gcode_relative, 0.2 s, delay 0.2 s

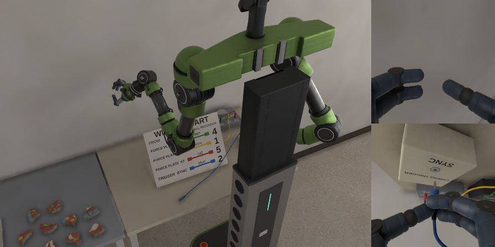R 308 -272 105, 79 -5 -61, -2 99 -10, 0, tips 0 -7 129, 12 1 128, -12 11 132. L 622 387 432, 83 43 -35, -55 55 -63, 22, tips 0 20 129, 12 -19 131, -12 -19 130. Base. Camera -890 757 1487, 68 -35 -65, -48 -88 -3

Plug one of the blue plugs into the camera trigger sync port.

T1 G91 G1 X-0.1 Y-0.1 Z-1.7
T2 G91 G1 X0.0 Y0.0 Z0.0 A0.0 B0.0 C0.0 S22.3
